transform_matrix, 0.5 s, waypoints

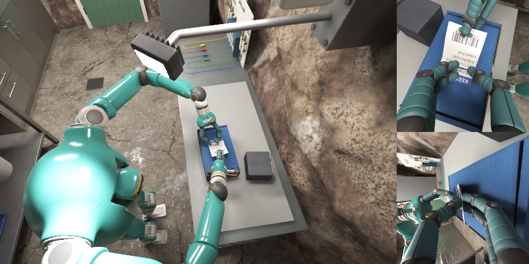R 521 108 130, 23 84 -49, 2 -51 -86, 0, tips 0 -8 145, 12 5 146, -12 5 146. L 501 188 118, 20 -62 -76, -96 -29 -1, 14, tips 0 17 146, 12 -15 147, -12 -14 146. Base. Camera 396 -277 1005, 4 51 -86, 99 -14 -3
right matrix: 0.972 0.019 0.232 0.521 -0.190 -0.510 0.839 0.108 0.134 -0.860 -0.492 0.130; gripper: 0.000; thumb: 0.000 -0.008 0.145; index: 0.012 0.005 0.146; middle: -0.012 0.005 0.146
left matrix: 0.218 -0.956 0.196 0.501 -0.731 -0.293 -0.616 0.188 0.647 -0.009 -0.763 0.118; gripper: 0.014; thumb: 0.000 0.017 0.146; index: 0.012 -0.015 0.147; middle: -0.012 -0.014 0.146
base: 0.000 0.000 0.000

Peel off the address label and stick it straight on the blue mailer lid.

right matrix: 0.972 0.021 0.233 0.520 -0.181 -0.565 0.805 0.113 0.149 -0.825 -0.546 0.134; thumb: 0.000 -0.010 0.145; index: 0.012 0.007 0.146; middle: -0.012 0.007 0.146
left matrix: 0.224 -0.956 0.188 0.501 -0.734 -0.292 -0.613 0.188 0.641 -0.001 -0.767 0.116; gripper: 0.015; middle: -0.012 -0.017 0.148
